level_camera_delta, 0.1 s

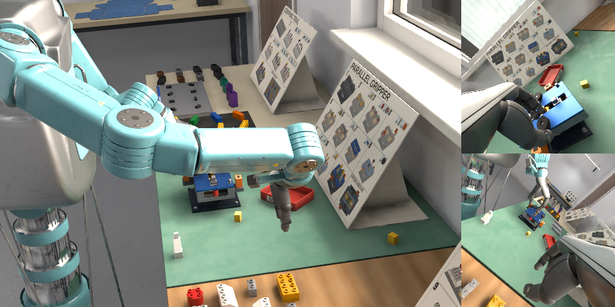R 60 640 1055, 0 100 0, -13 0 99, 18, tips 15 24 124, 15 70 126, 6 43 74. L -129 680 1382, 5 100 1, -95 5 -31, 31, tips 16 -24 124, 23 -70 125, 6 -70 125. Base. Camera 773, -3 42 91, 100 6 0

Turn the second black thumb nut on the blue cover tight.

R500500501500500500499t500500500i500500500m500500500 L499502500502488500501t500500500i500500500m500500500 B500500500
